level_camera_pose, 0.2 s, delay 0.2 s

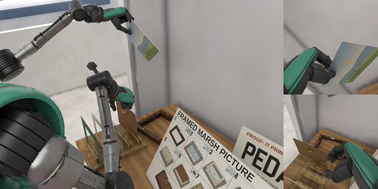R -128 471 809, -26 91 32, 83 4 55, 25, tips 15 27 124, 24 66 125, 6 66 125, -10 40 66, -21 39 60. L -61 211 965, 47 83 29, -73 56 -40, 0, tips 15 -39 124, 24 -51 125, 6 -51 125, -10 -42 56, -22 -42 51. Base. Camera 714, -4 46 89, 100 8 0
R468618452474591532583504555025t500500500i500500500m500500500r500500500l500500500 L485553491547583529427556460000t500500500i500500500m500500500r500500500l500500500 B500500500

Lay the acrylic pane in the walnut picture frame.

R458624458480592534586500550025 L485553491548582530428556460000t501485494i498508497m499507497l501501501
